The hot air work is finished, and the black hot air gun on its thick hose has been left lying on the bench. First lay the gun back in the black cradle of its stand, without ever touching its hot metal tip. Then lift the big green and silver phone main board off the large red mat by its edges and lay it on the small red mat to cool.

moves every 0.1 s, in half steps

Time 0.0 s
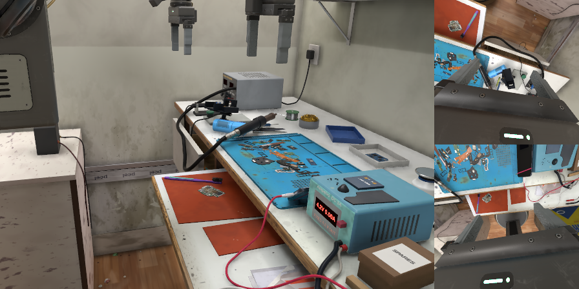C519 R527519443500600500540500408110e500424386 L475527541500600500460500592110e415442546

hold
L499498501
L496496507501504499500
L490494518502508494500
L482492529505514491500
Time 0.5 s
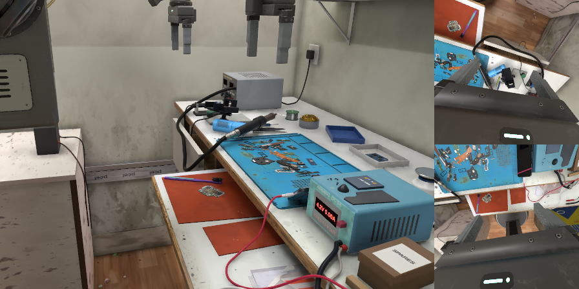C519 R527519443500600500540500408110e500424386 L474526542501600501462500593110e413442546

L474488541506520487500
L469486550510526482500e427500513
L463486553512532481500e413504514
L458490556516538479500e403514516
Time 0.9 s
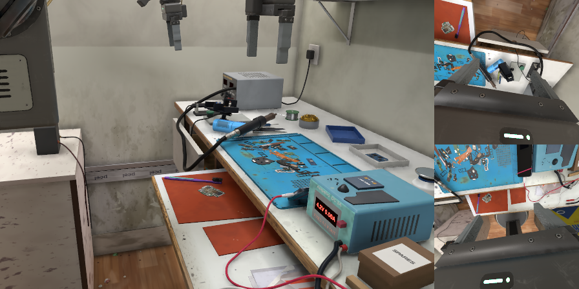C519 R527519443500600500540500408110e500425386 L470524550511599505475498597110e400443549

L456496555519542479500e395530519
L453504552520546478500e389544519
L456512546523548477500e391558518
L458522538524548479500e398572516
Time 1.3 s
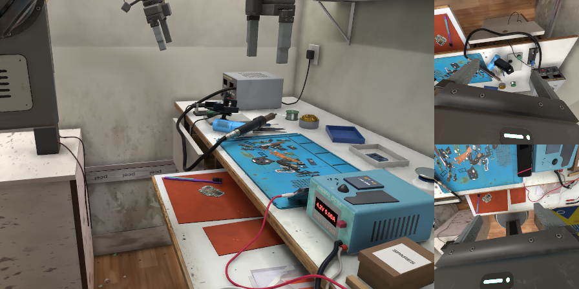C519 R527519443500600500540500408110e500424386 L460524561529595511506486599110e379451553

L465536528527546481500e404586514
L474548517526546483500e421600513
L486556504526544486500e437602511
L498562490528546487500e457610510
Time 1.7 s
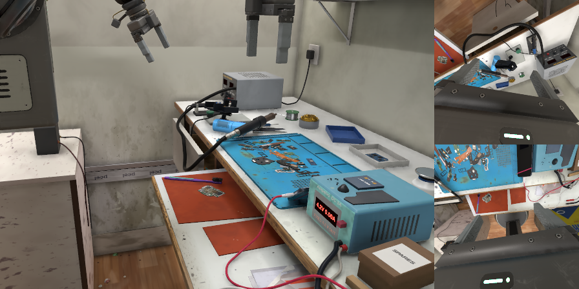C519 R527519443500600500540500408110e500425386 L455533565545588516533468589110e363469555

L513564477528544490500e475612510
L529562464528546490500e498610511
L543556452529546491500e513608509
L556546440529548491500e533602508
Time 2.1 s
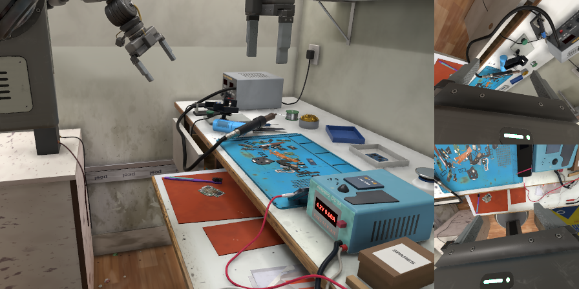C519 R527519443500600500540500408110e500425386 L459545559556581516554450568110e361490557

L564534434529548491500e547592507
L570524431531548490500e551580505
L567514431531544490500e553566504
L563504433528540490500e557552502
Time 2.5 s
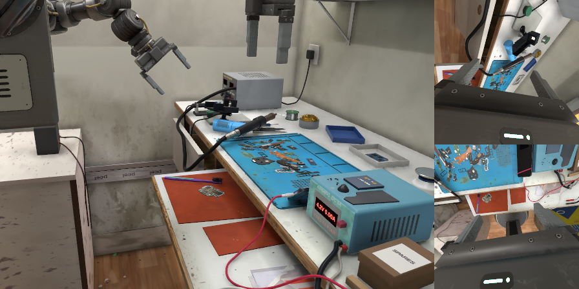C519 R527519443500600500540500408110e500424386 L470550548564576513566437541110e370507558

L556498437525536490500e552540501
L548496446521530492500e544532502
L537496455517524493500e538524499
L525494469512516495500e530514500
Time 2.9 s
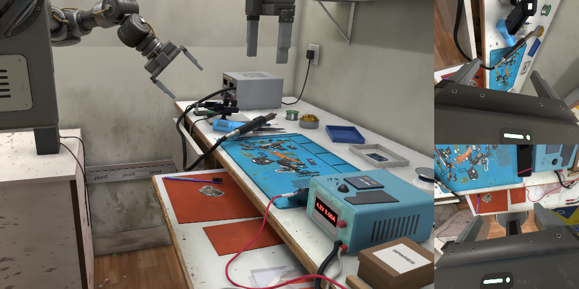C519 R527519443500600500540500408110e500424386 L481550537571570510568428514110e379513558

L514496481508510497500e517508499
hold
hold
hold
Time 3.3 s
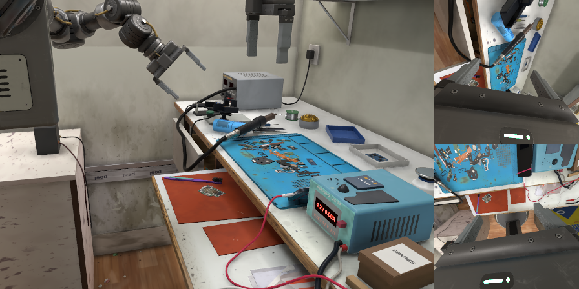C519 R527519443500600500540500408110e500424386 L483549533573568508568427506110e382514558

L507506501506502502497
L520514499512506505486
L539528495526512510500e573524496
L558540492538518515475e600518496
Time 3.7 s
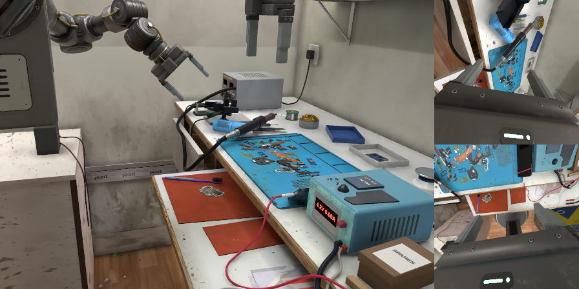C519 R527519443500600500540500408110e500424386 L488553533570570512571430495089e388517558

L573550493548522521500e627508493
L582556492552526525487e639496485
L584558489554528527500e639488476
L582558490553528528490e633478471
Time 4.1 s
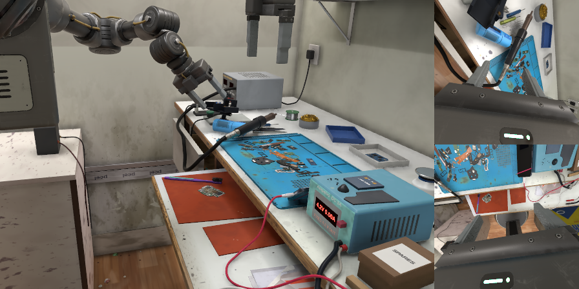C519 R527519443500600500540500408110e500425386 L504564531562574525577449461063e413518555

L577554491550526528500e627472466
L566548495541524526496e607468464
L549536496531518519500e579476468
L531522498521512513500e550482480
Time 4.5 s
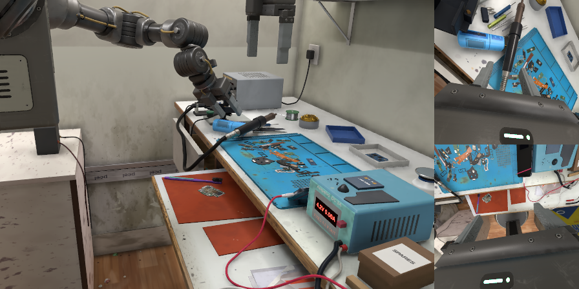C519 R528519443500600500540500408110e500425386 L516572530555576536576474440056e433513549

L515510498510506506500
hold
hold
hold
L504504501499500504492
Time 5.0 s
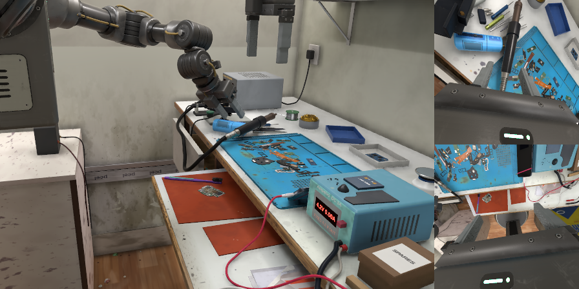C519 R527519443500600500540500408110e500425386 L517573530554576538575478438056e437511548

L512510505498500509500e515488495
L526522510494502516500e528476490
L533534514494502522500
L532548509495502517500
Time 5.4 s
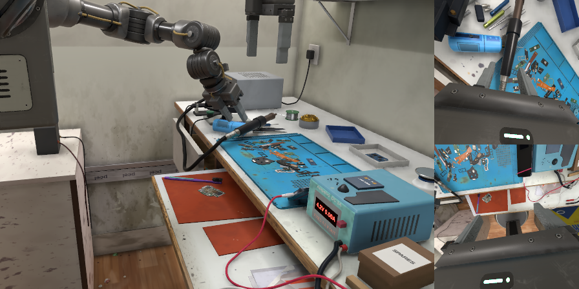C519 R527519443500600500540500408110e500425386 L521577532547581535576483438048e441509546

L521560503498502511500
L510554498
L504540498
L501520499
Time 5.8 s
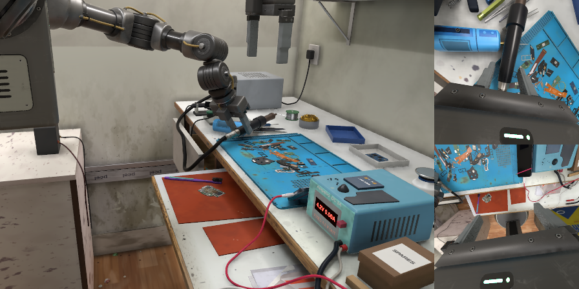C519 R527519443500600500540500408110e500425386 L524587532543584534577486437048e444513542

hold
hold
L499500499500500500460
L499500499500500500460
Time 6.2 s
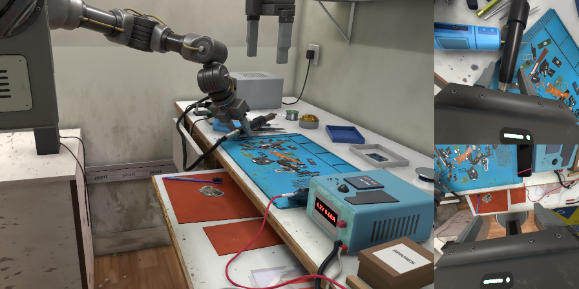C519 R527519443500600500540500408110e500425386 L524588532543584534577486437048e444514542

L500500500500500500460
hold
L500498500500500500466
hold
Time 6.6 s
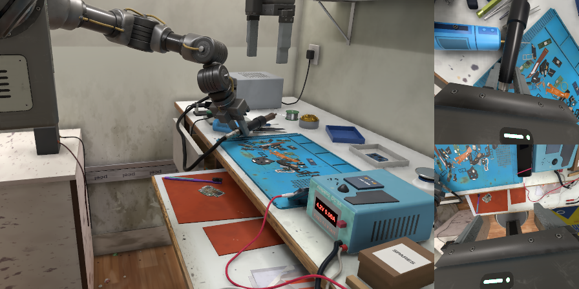C519 R527519443500600500540500408110e500425386 L524588532543584534577486437028e444514542

hold
hold
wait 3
L500492500
L500482500
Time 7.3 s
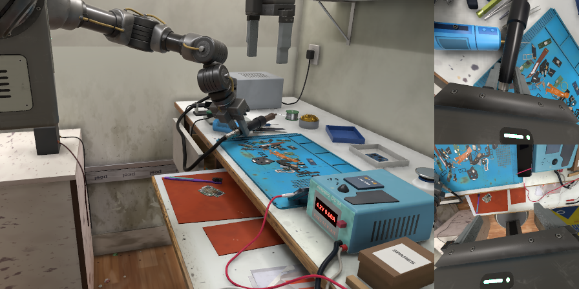C519 R527519443500600500540500408110e500425386 L524588532543584534577486437028e444514542

L500468500
L500458500
L500460497
L499470499
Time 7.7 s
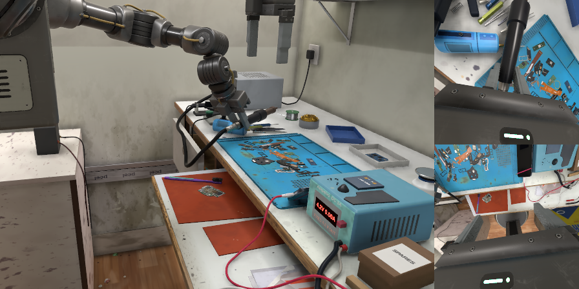C519 R527519443500600500540500408110e500425386 L524581532543584534577486437028e445510543

L500484500
hold
L500498500
hold
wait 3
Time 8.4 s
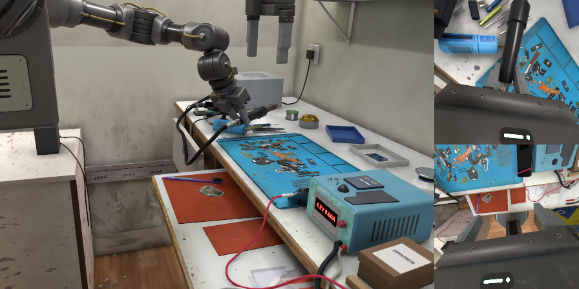C519 R527519443500600500540500408110e500425386 L524579532543584534577486437028e445509543

hold
L497488500
L495474503500500497500
L488450508498500493500
L478434515495502490500e461454535
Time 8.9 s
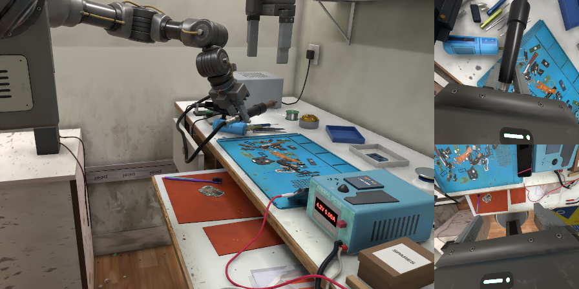C519 R528519443500600500540500408110e500425386 L523575533544583533576484437028e443507545

L462426528492502485500e432444549
L447432539486502480500
L433454548483502474500
L425472554480504471500
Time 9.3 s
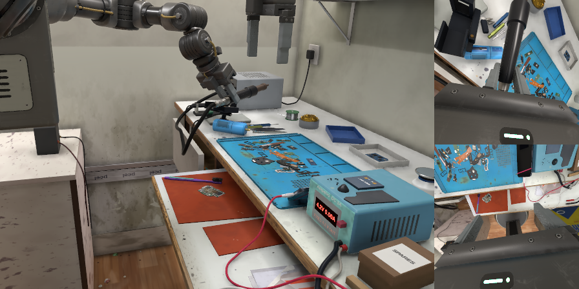C519 R527519443500600500540500408110e500425386 L514563539555580526573470438028e426500555

L418488559480504469500
L423496557480504469500
L435514546483504474500
L450530536489502479500
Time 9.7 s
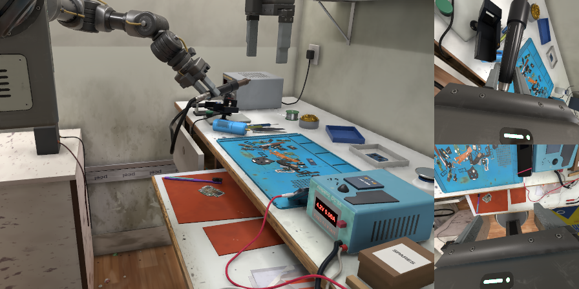C519 R527519444500600500540500408110e500425386 L500562549569571514563449442028e393503561

L471538520495500488500
L485534511
L497518503
hold
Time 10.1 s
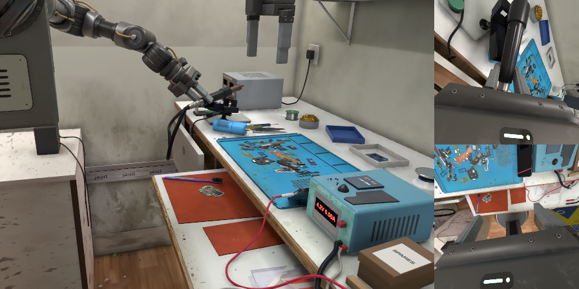C519 R527519444500600500540500408110e500424386 L496569552573567512561444443028e386505561

hold
hold
hold
L499504499
L497510500
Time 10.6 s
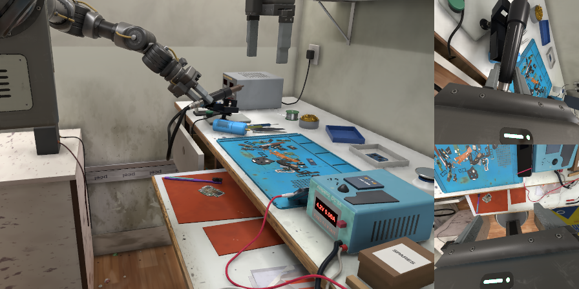C519 R527519443500600500540500408110e500424386 L496569552573567512561444443028e386505561

L496516499500500500500
L497518500
L499518499
L499514499500500500532
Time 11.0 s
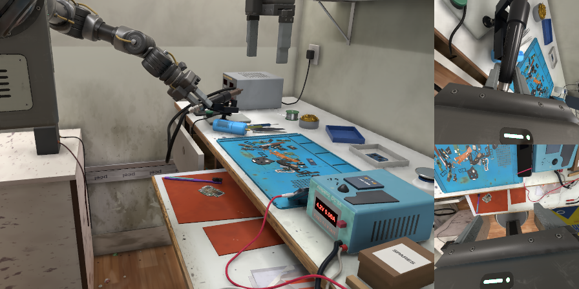C519 R527519443500600500540500408110e500424386 L496572552573567512560444443028e386506560

L499510499
hold
hold
hold
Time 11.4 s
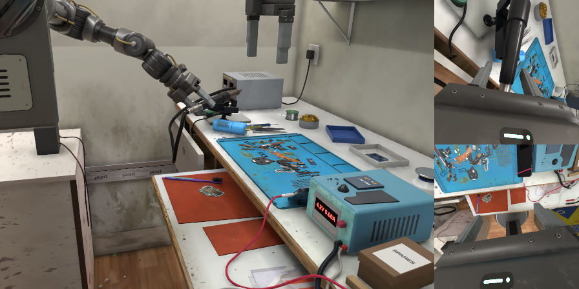C519 R527519443500600500540500408110e500424386 L496574552573567512561444443060e386507560

hold
hold
hold
hold
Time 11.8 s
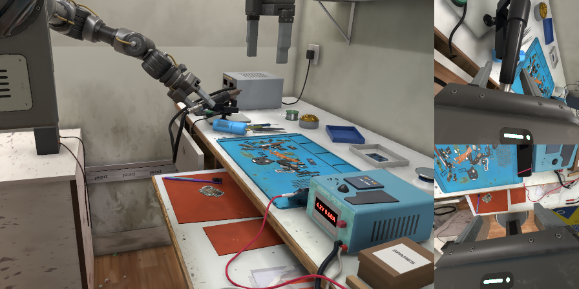C519 R527519443500600500540500408110e500424386 L495574552573567512561444443060e386507560

L496490504
L489478509
L478454518500502500500
L471440520501504501500
